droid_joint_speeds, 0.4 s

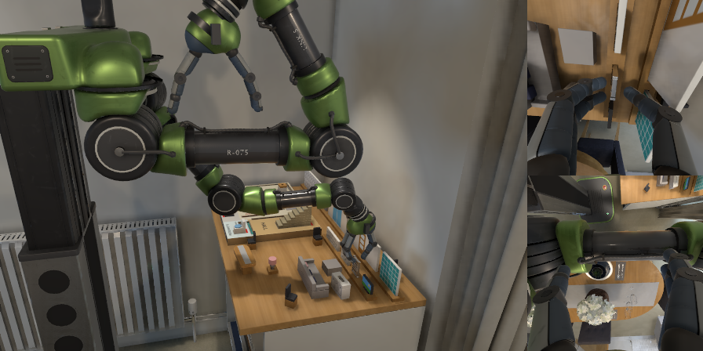R joints 5 80 131 3 109 -3, 243 -240 1492, 0 0 -100, 100 0 0, 126, tips 0 -75 146, 12 74 147, -12 74 147. L joints -18 33 67 -13 -62 -159, 706 43 930, 0 0 -100, 100 1 0, 24, tips 0 21 146, 12 -20 147, -12 -20 147. Torso joints 688. Base. Camera 168 -936 1636, 21 90 -37, 97 -22 1

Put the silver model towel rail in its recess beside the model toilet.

[0.00, 0.00, 0.00, 0.00, 0.00, 0.00, 0.00, 0.000, 0.000, 0.000, 0.000, 0.000, 0.000, 0.000, 0.000, 0.000, 0.00, 0.00, -0.23, -0.04, 0.24, 0.05, 0.92, 0.000, -0.017, 0.000, 0.000, 0.016, 0.000, 0.000, 0.016, 0.000, 0.000, 0.000, 0.000, 0.000]
